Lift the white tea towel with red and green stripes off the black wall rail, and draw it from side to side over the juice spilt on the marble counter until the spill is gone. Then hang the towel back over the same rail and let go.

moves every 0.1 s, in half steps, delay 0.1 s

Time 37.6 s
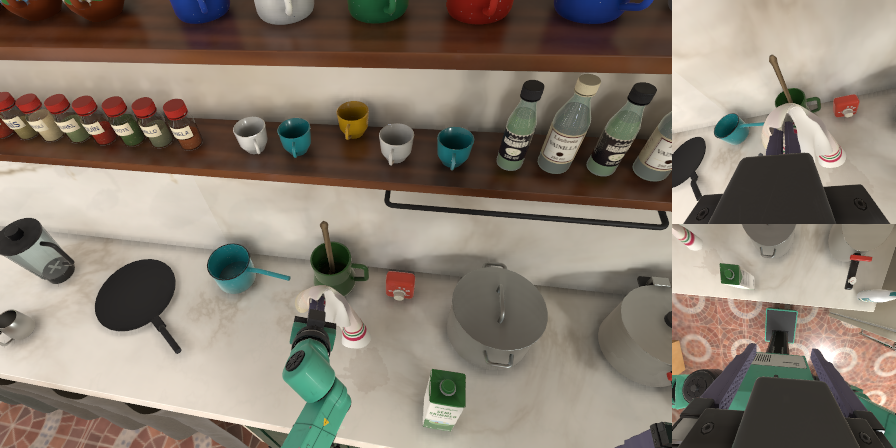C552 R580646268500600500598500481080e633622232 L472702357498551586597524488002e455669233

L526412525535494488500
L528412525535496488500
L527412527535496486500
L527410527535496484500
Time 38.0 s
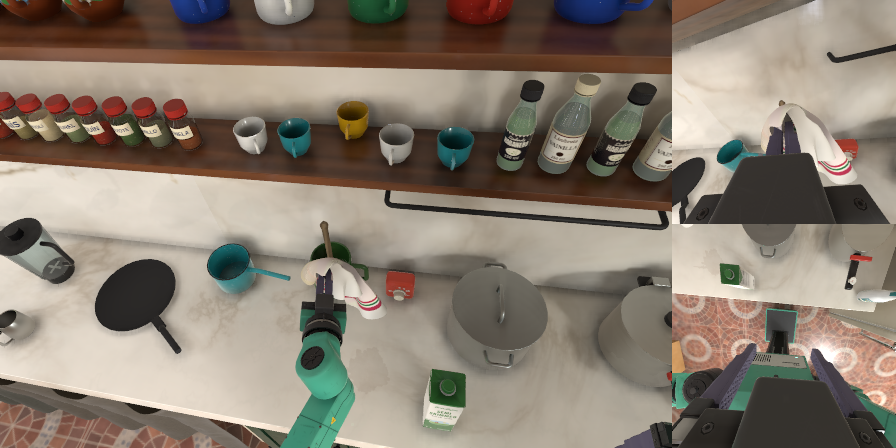C552 R580646268500600500598500481080e633622232 L478684363498528596599516498002e455672235

L529412528535498486500
L528416525533498488500
L527422521529500487500
L521438516524500490500
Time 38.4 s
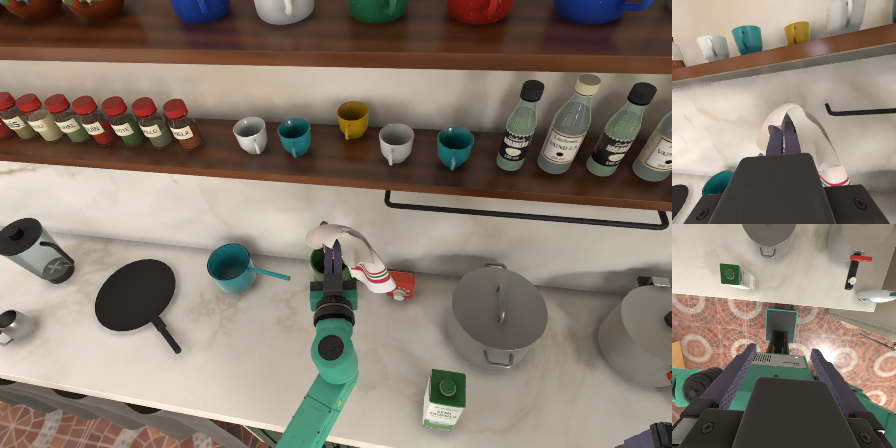C552 R580646268500600500598500481080e633622232 L484664370498503600600504502002e456677244

L515456509518500493500
L508476501509500496500
hold
hold
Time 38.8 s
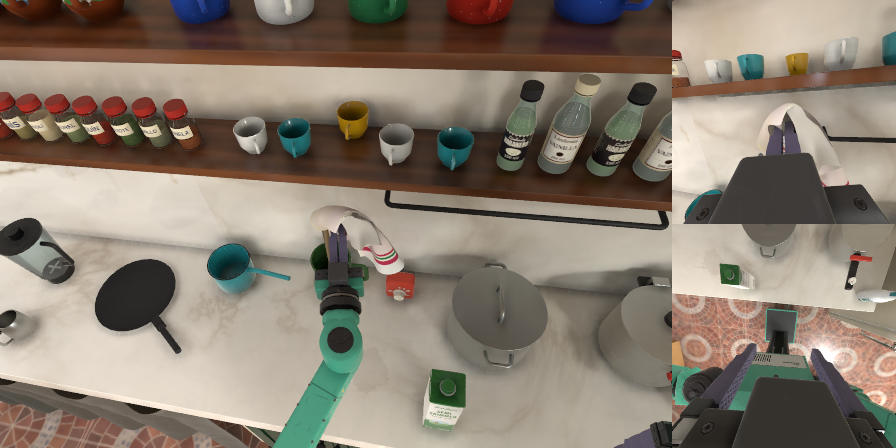C552 R580646268500600500598500481080e633622232 L486658372498495600600500502002e457678247

hold
hold
hold
L505498497
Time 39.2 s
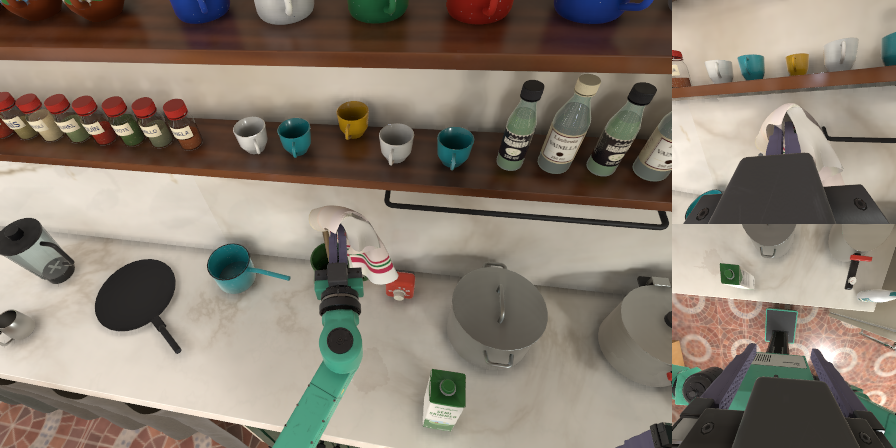C552 R580646268500600500598500481080e633622232 L486658372498495600600500502002e457678247

hold
hold
hold
hold
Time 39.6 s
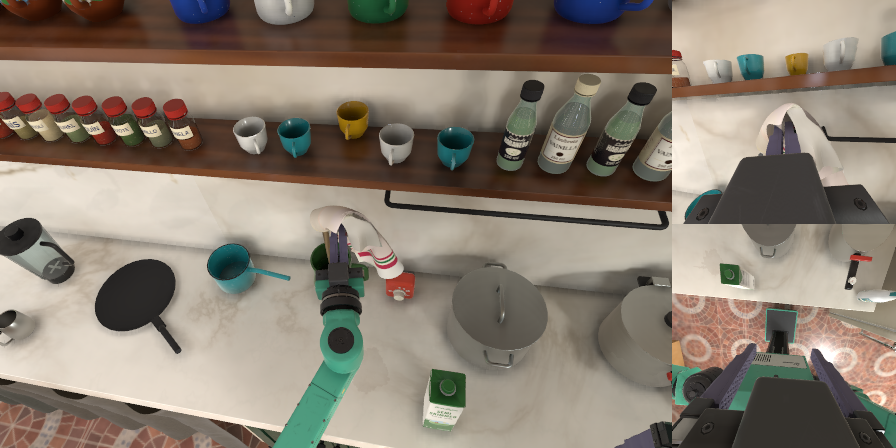C552 R580646268500600500598500481080e633622232 L486658372498495600600500502002e457678247

hold
hold
hold
hold
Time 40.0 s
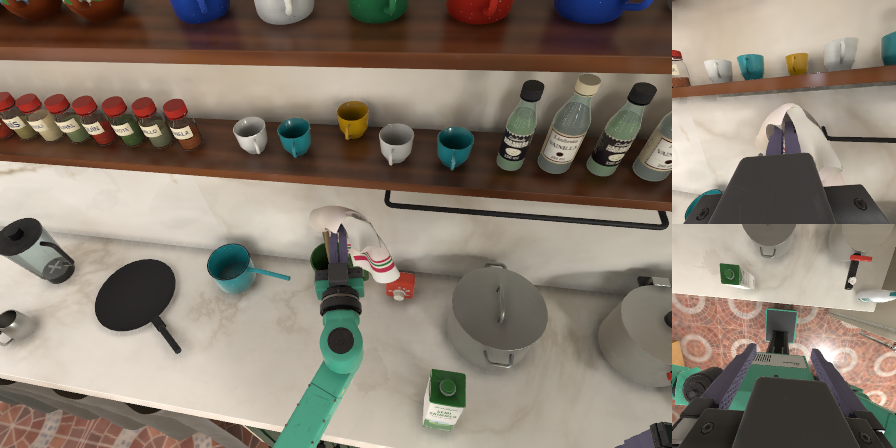C552 R580646268500600500598500481080e633622232 L486658372498495600600500502002e457678247

hold
hold
hold
hold
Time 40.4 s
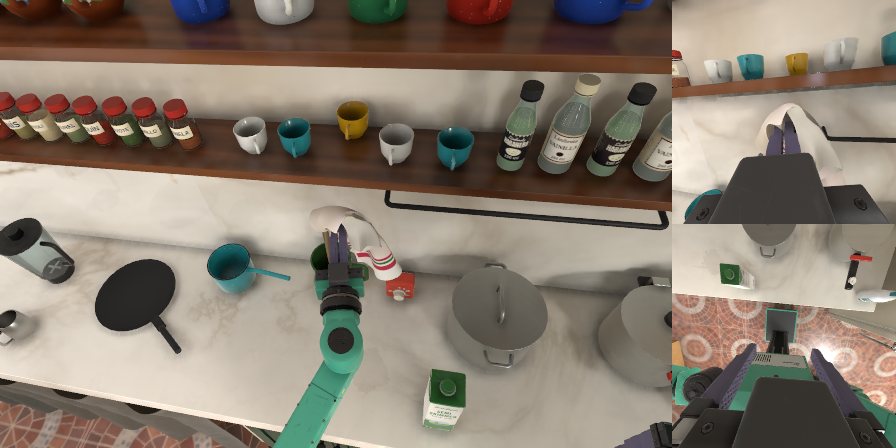C552 R580646268500600500598500481080e633622232 L486658372498495600600500502002e457678247

hold
hold
hold
hold
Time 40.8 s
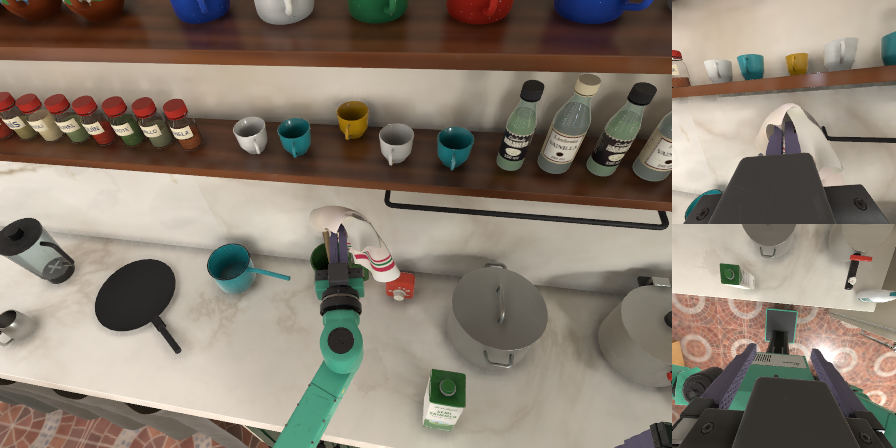C552 R580646268500600500598500481080e633622232 L486658372498495600600500502002e457678247

hold
hold
hold
hold
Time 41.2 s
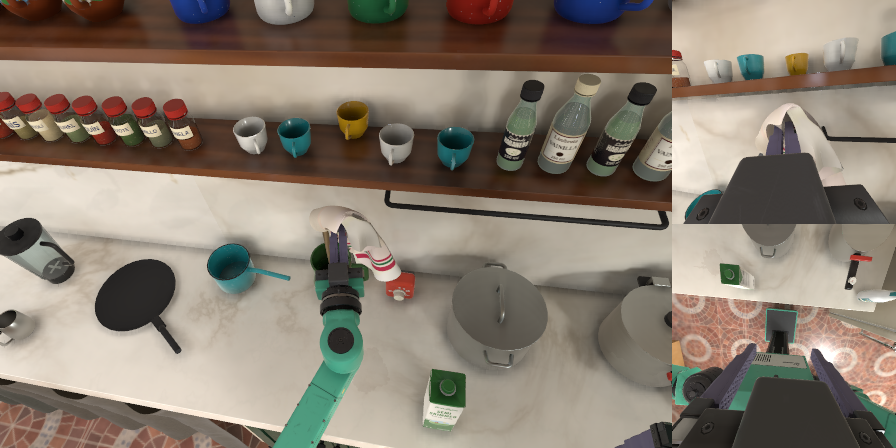C552 R580646268500600500598500481080e633622232 L486658372498495600600500502002e457678247

hold
hold
hold
hold
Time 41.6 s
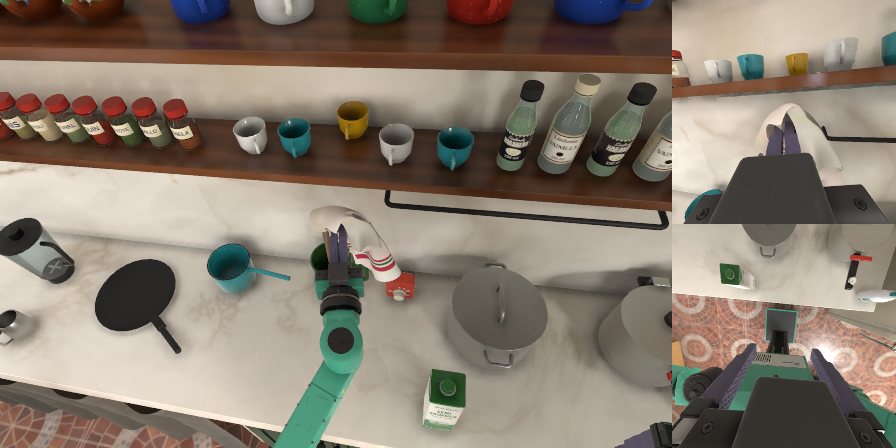C552 R580646268500600500598500481080e633622232 L486658372498495600600500502002e457678247

hold
L503502517
L503508539498500500500
L503512560
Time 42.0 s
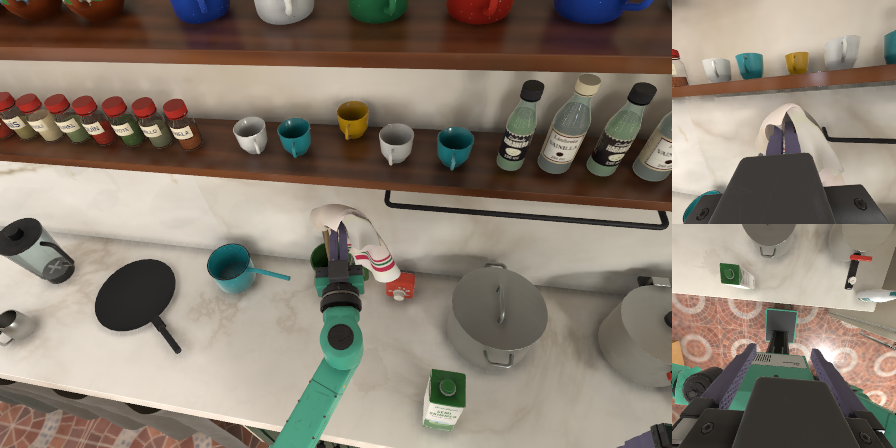C552 R580646268500600500598500481080e633622232 L486659375498495600600500502002e458678249

L503516574496500499500
L504518580494500501500e538514572
L506516578496498501500e543504567
L510514569496498499500e547506566
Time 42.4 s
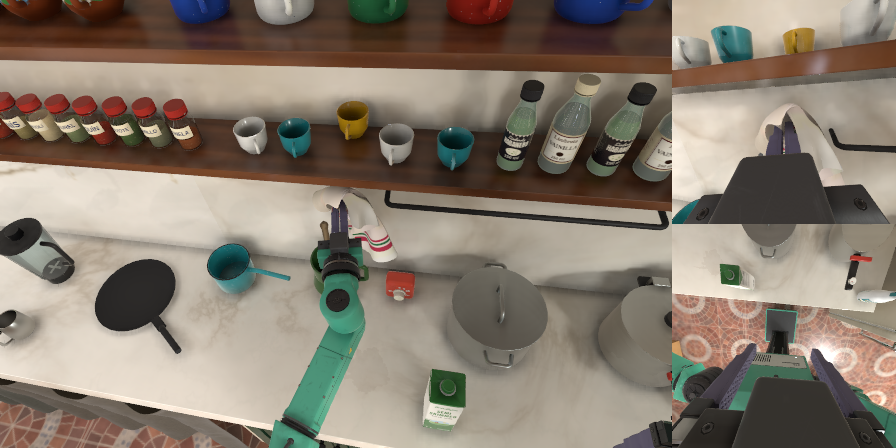C552 R580646269500600500598500481080e633622232 L487664394498500600600500502002e467682266

L513512561494500499500e550506560
L517514560494500499500e555498557
L522514557494500501500e559494556
L536514545494500501500e556496547
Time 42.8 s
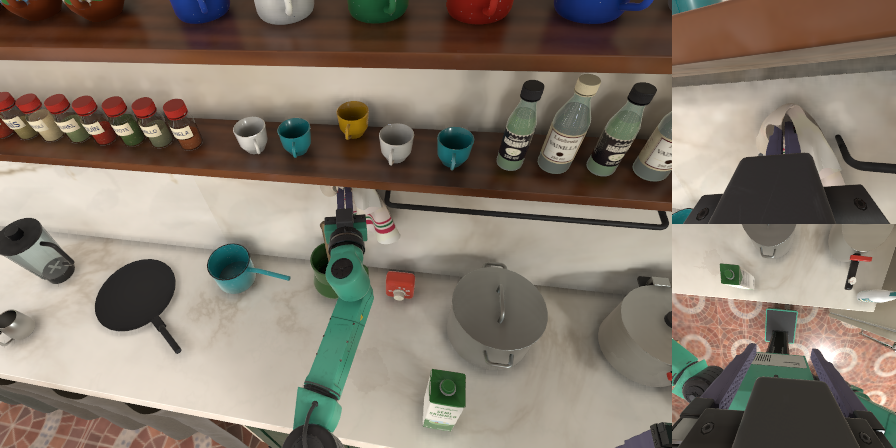C552 R580646268500600500598500481080e633621232 L489667407498504600600500502002e475682275

L553512532492502501500
L567506510494506499500
L579502490494508499500
L583502481494508501500
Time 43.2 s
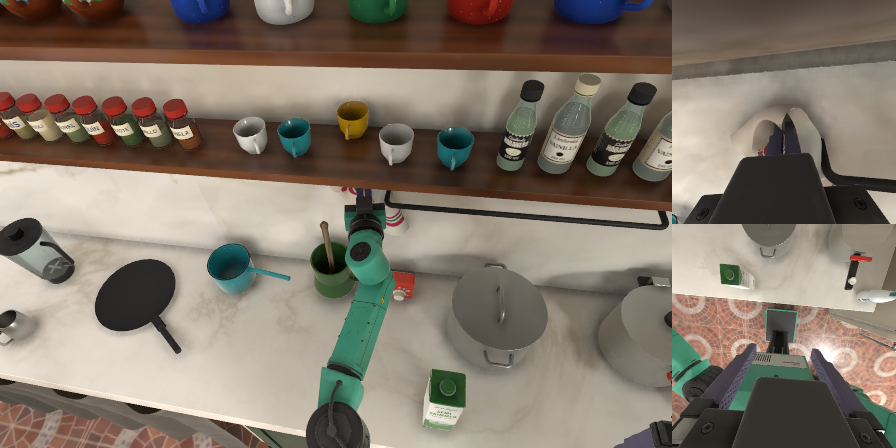C552 R580646268500600500598500481080e633621232 L504670413502510600600500498002e485681283

L583500481496508501500
L584502483496510499500
L590508486492512501500e517490509
L594512487489514502500e516484511
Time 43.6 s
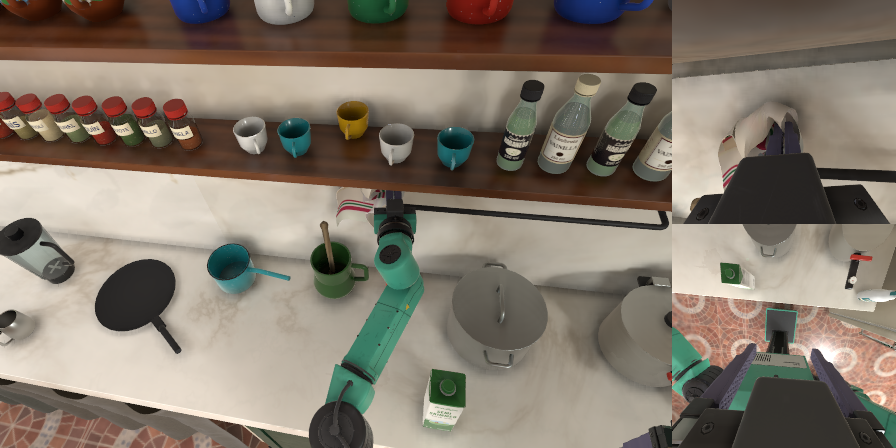C552 R580646268500600500598500481080e633621232 L521671408508514599600500492002e487680284

L592510484487514502500
L593510479487514502500
L590508476487514502500
L589506478490514500500
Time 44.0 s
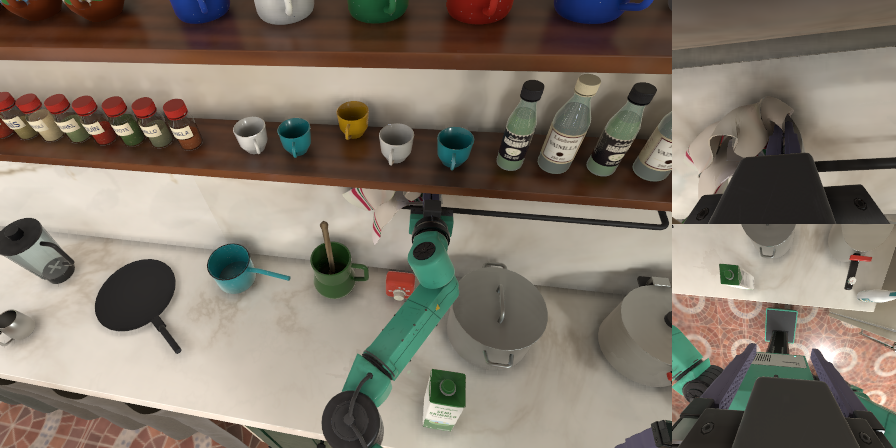C552 R581646268500600499598500481080e633622232 L538674406517522596599501483002e490678286

L591504478492514501500
L593504481494516501500e532486512
L595502481498516502500
L593498481500514500500
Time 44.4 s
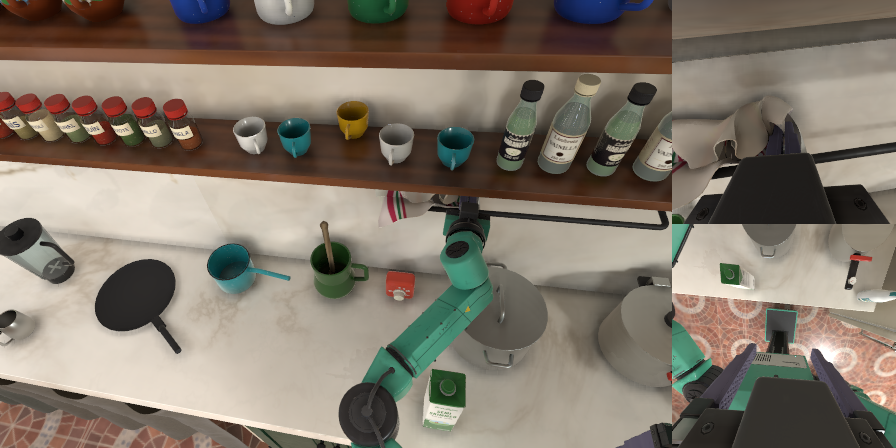C552 R580646268500600500598500482080e632622232 L558675401527527592596500472002e497676288

L593498481500514500500
L593498481500516500500
L595498481500516500500
L595498481500514500500e553492508
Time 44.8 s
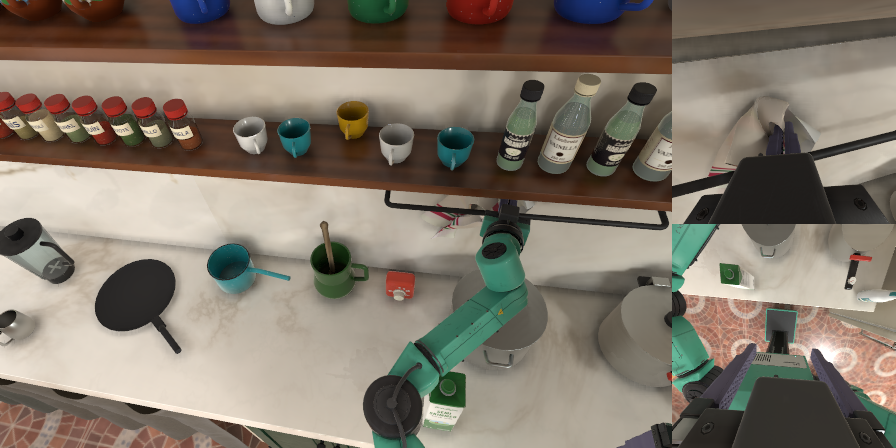C552 R580646268500600500598500481080e633621232 L581675397538528588592500461002e509676291

L593498481502514500500e554492504
Re498502502 L593498483502514500500e558494503
L586498483500514500500
L570498486500512500500
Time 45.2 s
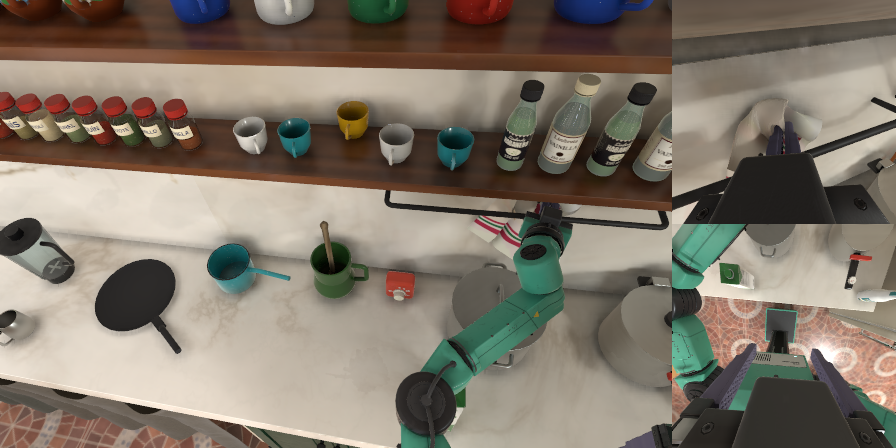C552 R580645268500600500598500481080e632622232 L599674393545528585588500453002e518675292

L548502491500508498500
L523500496
L504500499500502500500
hold
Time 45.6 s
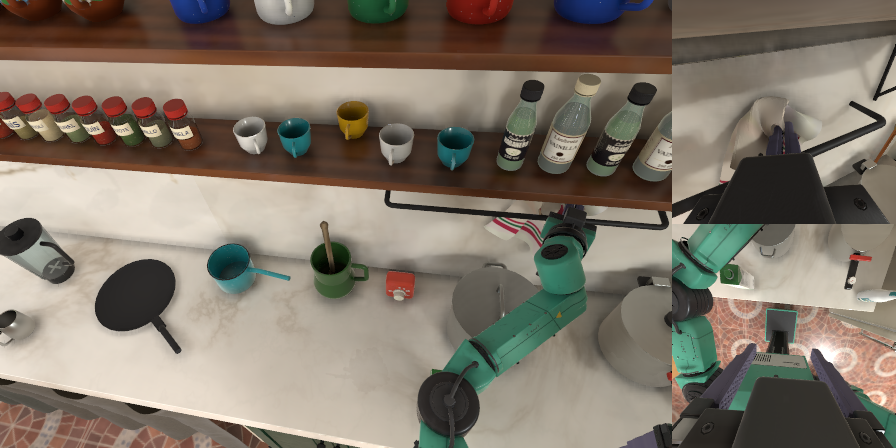C552 R581646268500600500598500481080e633621232 L608675391549528583586500449002e526674291

hold
hold
hold
hold
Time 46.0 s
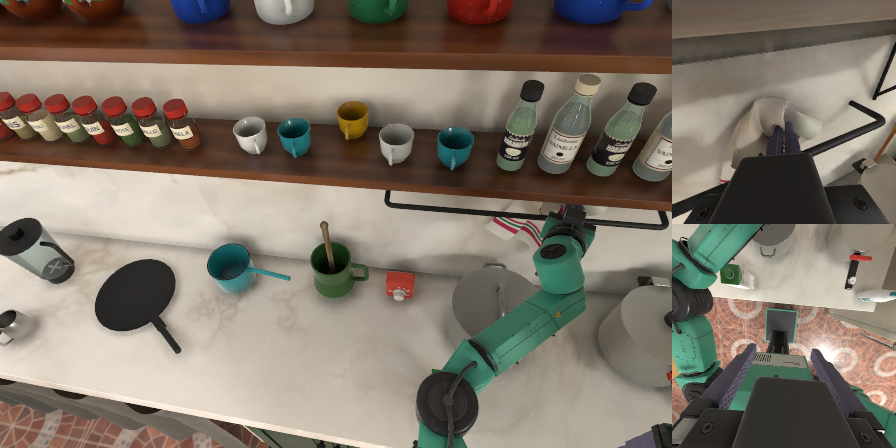C552 R580646268500600500598500481080e632621232 L607675391549528582586500449002e526674291

hold
hold
hold
hold
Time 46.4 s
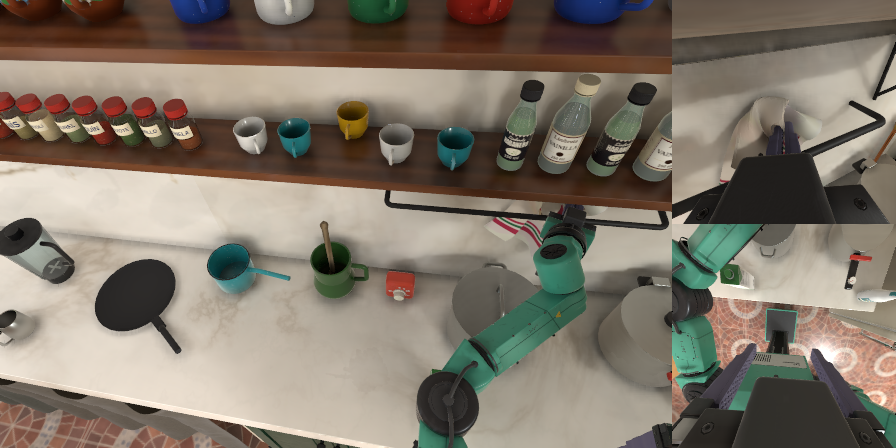C552 R580646268500600500598500481080e633621232 L607675391549528582586500449002e526674291

hold
hold
hold
hold
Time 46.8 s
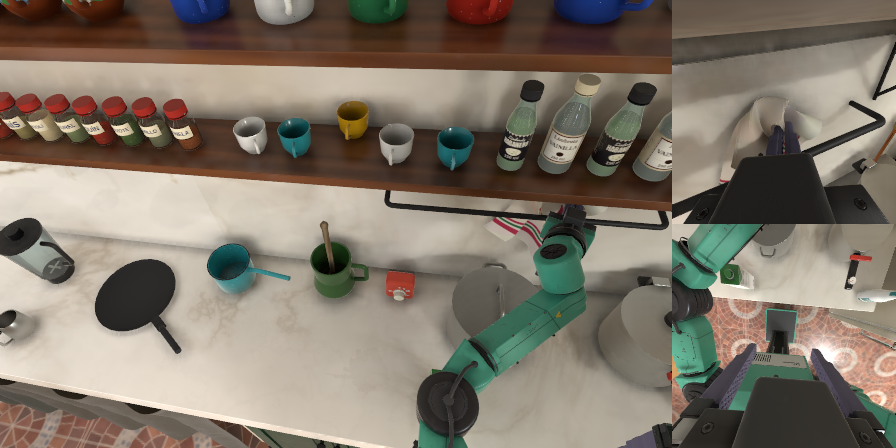C552 R581646268500600500598500481080e633621232 L608675391549528582586500449002e526674291

hold
hold
hold
hold
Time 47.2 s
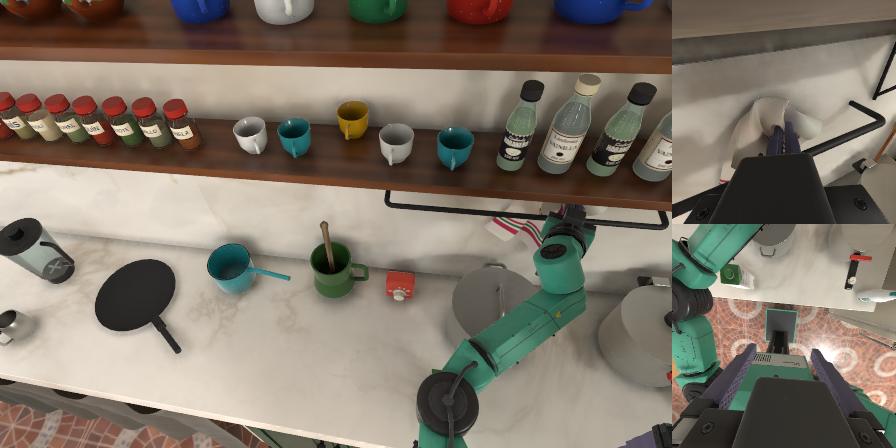C552 R581646268500600500598500481080e633621232 L608675391549528582586500449002e526674291

hold
L482488497504500499500
L465478492507500495500
L447472478507498495500
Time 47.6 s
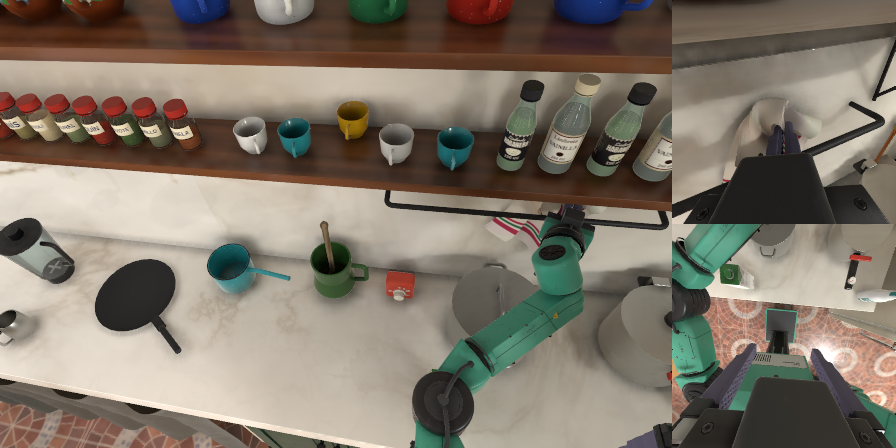C552 R581646268500600500598500481080e632621232 L606673390549526583586500449002e524674291

L437470464507498495500
L437476446507498497500e416504493
L441486432502498498500e419500485
L446500427498498500500
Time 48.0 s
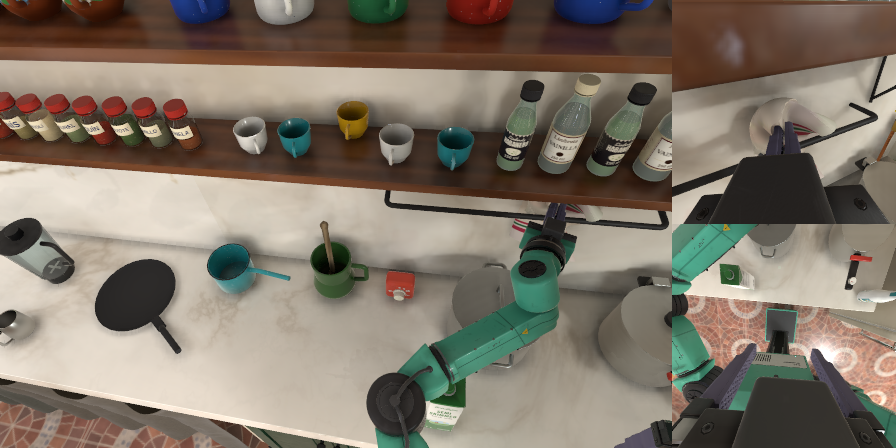C552 R580646269500600499598500482080e633621232 L593668382549521585587500450002e507676291

L452516428498498502500
L459532436495498503500
L463548444493498505500
L471560460491500504500
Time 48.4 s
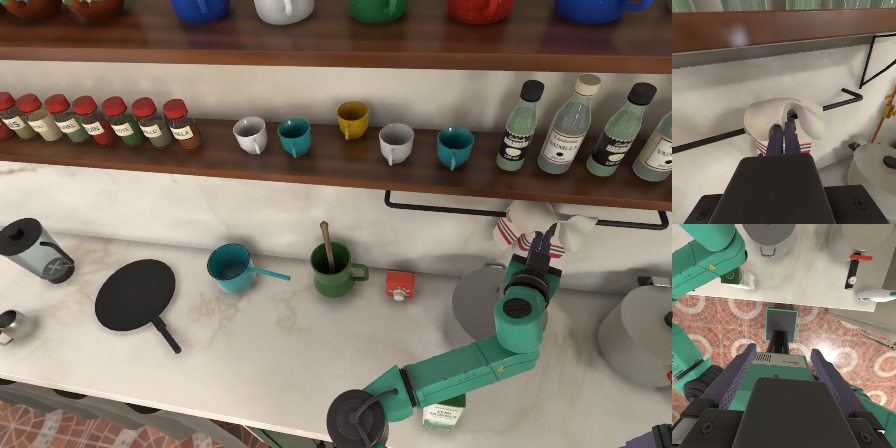C552 R580646268500600500598500481080e633622232 L583673368547523585587500451002e492678287

L477568480493500505500e474520485
L488568500493500503500e491516494
L495564515495498503500
L500560522
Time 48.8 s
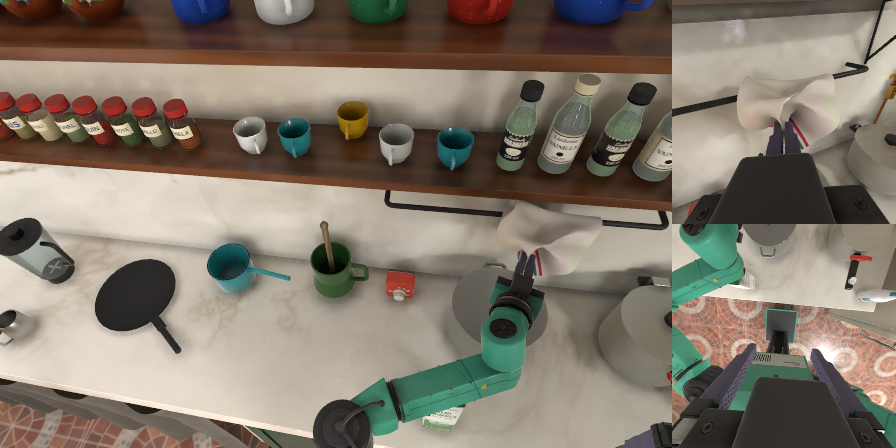C552 R580646268500600500598500481080e632622232 L579689366546529584588500452002e487684284

L502560525498500502500
L502548521
L501534514
L501516506
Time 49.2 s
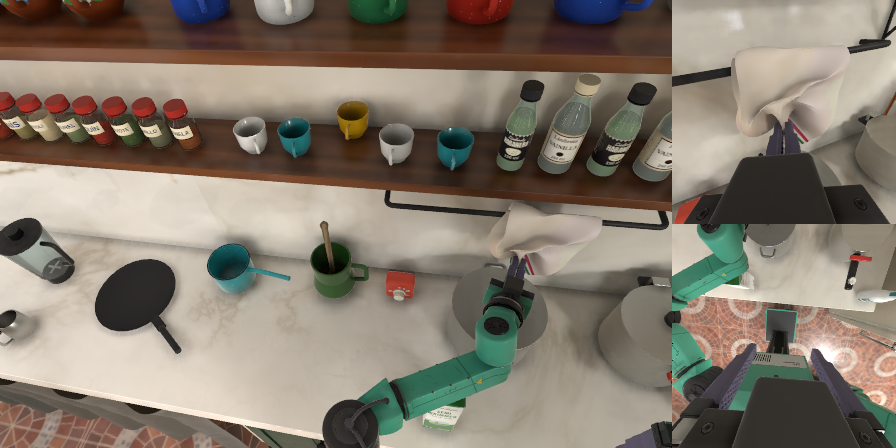C552 R581646268500600500598500481080e632622232 L580701371546530584588500452002e489689284

hold
L499498496
hold
L500498498
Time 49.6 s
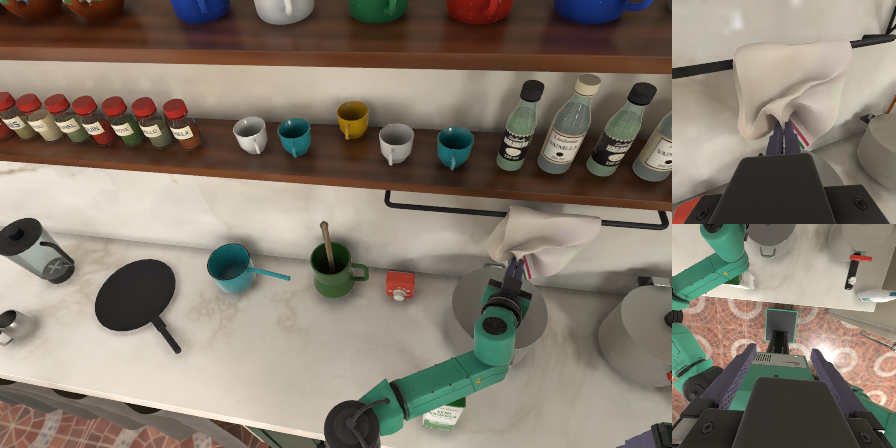C552 R580646268500600500598500481080e632622232 L580701372546530584588500452002e489689284

hold
hold
hold
hold
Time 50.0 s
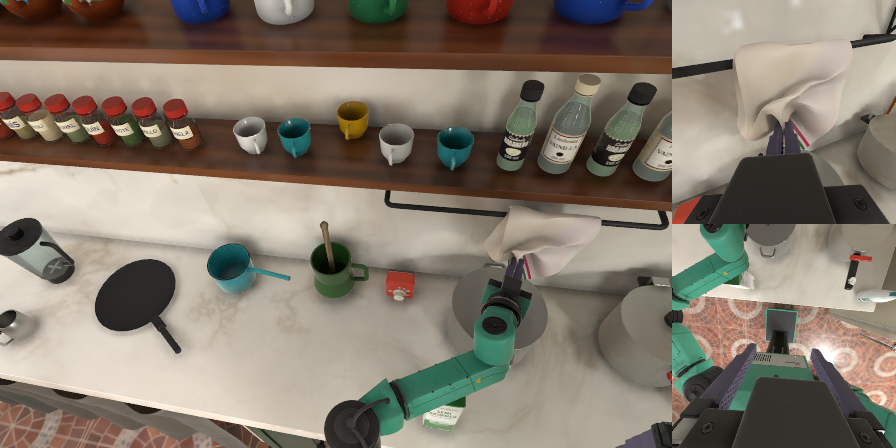C552 R580646268500600500598500481080e632622232 L580701372546530584588500452002e489689284

hold
hold
hold
hold
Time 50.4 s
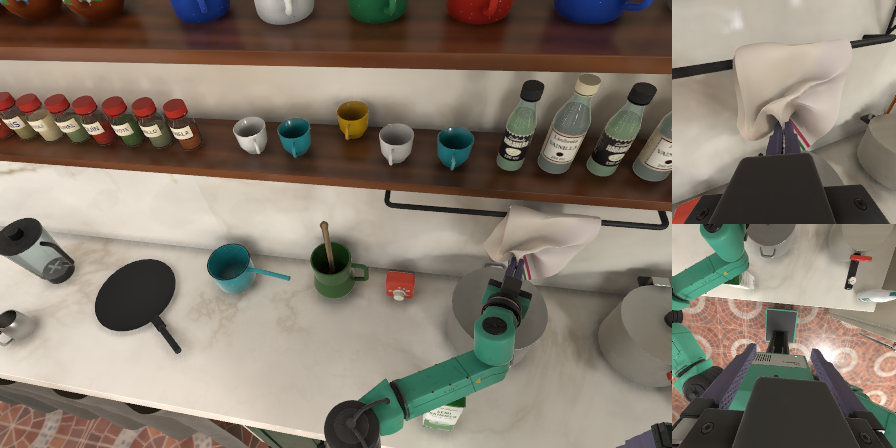C552 R580646268500600500598500481080e632622232 L580701372546530584588500452002e489689284

hold
hold
hold
hold
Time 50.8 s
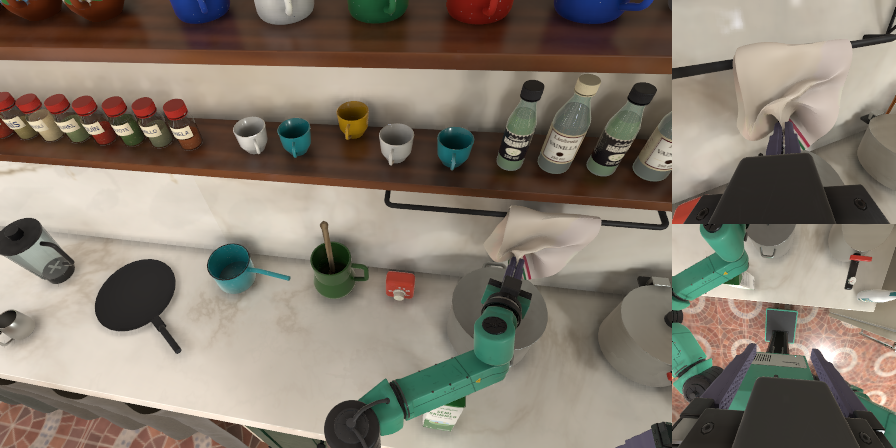C552 R580646268500600500598500481080e632622232 L580701372546530584588500452002e489689284

hold
hold
hold
hold
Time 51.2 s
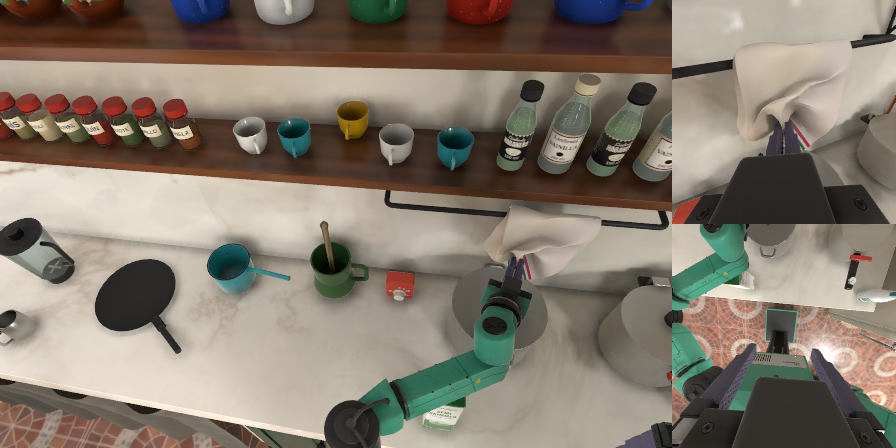C552 R580646268500600500598500481080e632622232 L580701372546530584588500452002e489689284

L504478491
L507456485502500498500
L510434479507500497500e499474504
L514420478509500496500
